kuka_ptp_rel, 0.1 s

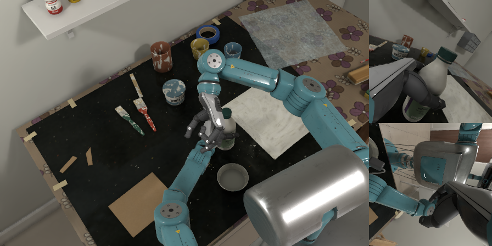R joints 97 22 -67 71 -42 100 39, 470 -18 344, 0 79 -62, -99 -6 -9, 30, tips 15 16 124, 15 78 125, 6 44 74. L joints 76 -10 -105 44 68 6 88, 576 -240 102, -15 -92 -37, -99 16 -1, 79, tips 15 -1 125, 21 -96 126, 4 -93 125. Torso joints 259. Camera 9 305 1222, 49 -31 -81, -60 -80 -6

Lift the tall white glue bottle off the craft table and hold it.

R: PTP_REL {A1 -0.54, A2 0.49, A3 0.05, A4 0.22, A5 1.28, A6 -1.24, A7 2.48}
L: PTP_REL {A1 0.01, A2 -1.03, A3 -0.64, A4 -1.45, A5 -1.82, A6 0.38, A7 2.52}
L: GRIP(72.7)
L: SET_index({index_x -0.1, index_y 1.7, index_z 0.1})
L: SET_middle({middle_x 0.0, middle_y 1.6, middle_z 0.0})
